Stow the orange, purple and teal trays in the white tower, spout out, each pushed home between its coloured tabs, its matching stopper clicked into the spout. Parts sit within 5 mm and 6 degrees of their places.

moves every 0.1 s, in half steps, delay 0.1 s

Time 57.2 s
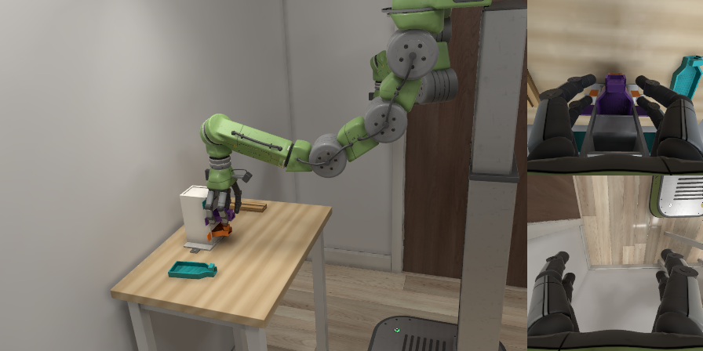C521 R610642727500600500462500408126t518426647i518574647m482574647r482426647e618592652 L459650566497600501462499407061t518538646i518462646m482455646r482544647e534605549

Lm500504500r500497500
L507498497m500505500r500496500
L513498494499500497500m500503500
L522496490
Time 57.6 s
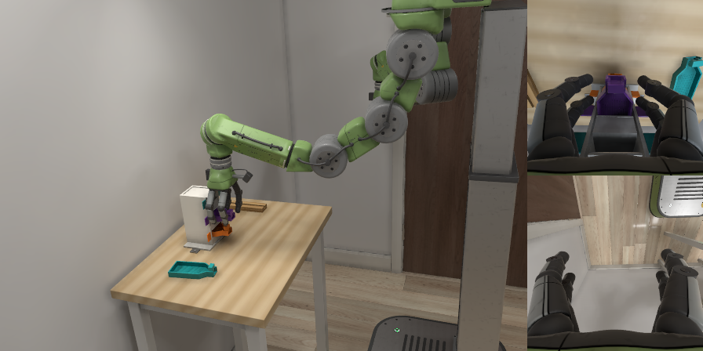C521 R610642727500600500462500408126t518426647i518574647m482574647r482426647e618592652 L461649565498600500462500407063t518539646i518461646m482460647r482540647e535605548

L526496488499500497500t500497500i500503500m500503500r500498500
L520498491499500497500t500492500i500508500m500508500r500492500
L510500495499500497500t500488500i500512500m500512500r500488500
Lt500497500i500503500m500503500r500496500
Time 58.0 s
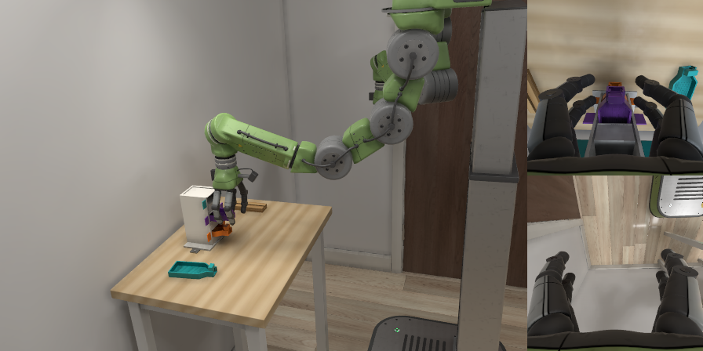C521 R610642727500600500462500408126t518426647i518574647m482574647r482426647e618592652 L464649564500600500462500407049t518532646i518467647m482466647r482534647e537606548

L497500501t500489497i500517496m500517496r500483496
L489498503t500498500i500502500m500502500r500498500
L482498506t500493499i500511498m500511498r500489498
L481498507t500479493i500528489m500529489r500471489
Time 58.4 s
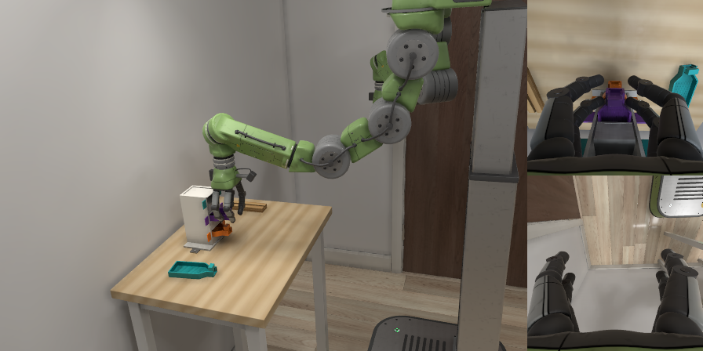C521 R610642727500600500462500408126t518426647i518574647m482574647r482426647e618592652 L462649565500600500462500407034t518525645i518476645m482475646r482525646e535605548

L484498507t500502501i500497501m500498501r500502501
L488496504t500508503
L486498503m500491503r500508503
Lm500494501r500505501
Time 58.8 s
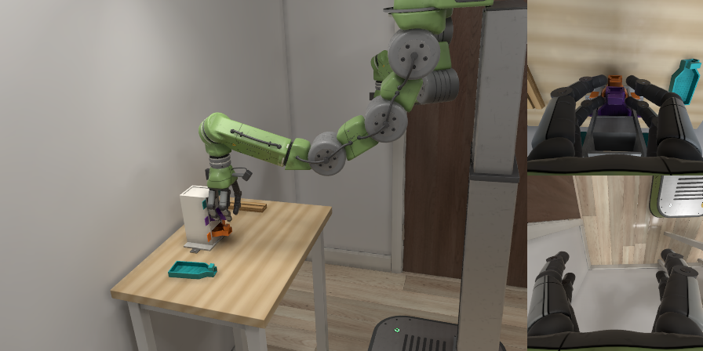C521 R610641727500600500462500408126t518426647i518574647m482574647r482426647e618592652 L459649566500600500462500407034t518526647i518476646m482473647r482527647e532603549

Lr500503501
Lr500501500
Lr500499500
Lm500501500
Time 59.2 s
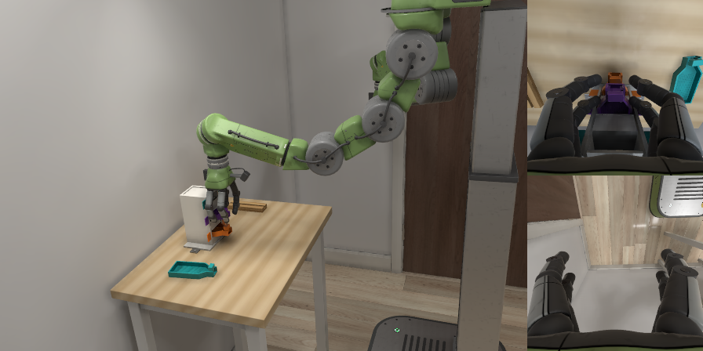C521 R610642727500600500462500408126t518426647i518574647m482574647r482426647e618592652 L459649566500600500462500407038t518527647i518473646m482470647r482530648e532604549

Lm500503500r500498499
Lr500497499
L507498497
L516496493m500503499
L529494483r500498500
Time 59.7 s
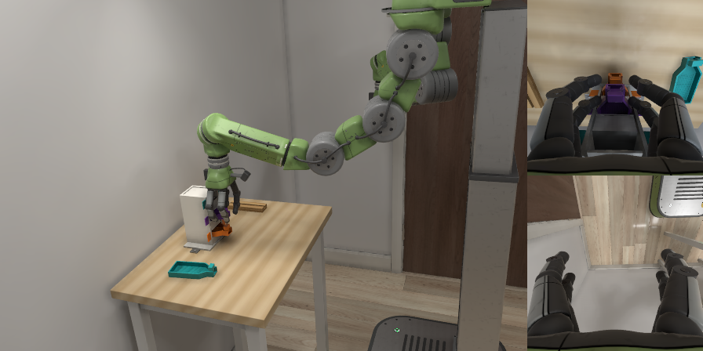C521 R610642728500600500462500408126t518426647i518574647m482574647r482426647e618592652 L460649566500600500462500408038t518527647i518473646m482472647r482528647e534604549

L543494468t500501500i500499500m500500499r500500499
L542496446t500507500i500493500m500493500r500506500
L530500424501496498500t500512500i500488500m500488500r500512500
L515506406t500513499i500486500m500486500r500514500
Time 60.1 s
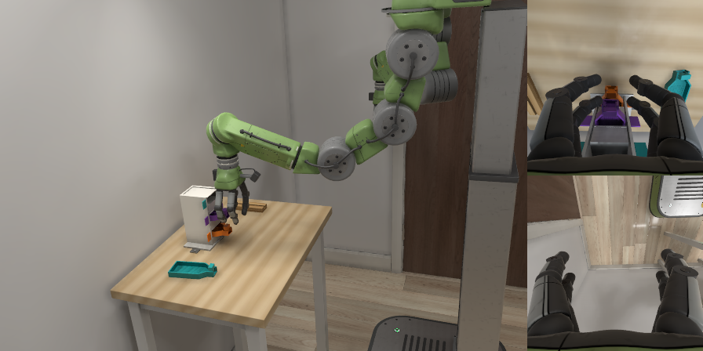C521 R610642727500600500462500408126t518426647i518574647m482574647r482426647e618592652 L467648557499600500462500407045t518531647i518470646m482470646r482530646e541608544

L502510396498494499500t500509500r500510500
L492512394498494499500i500495500m500495500
L485514402500494500500
L464520424500494500500
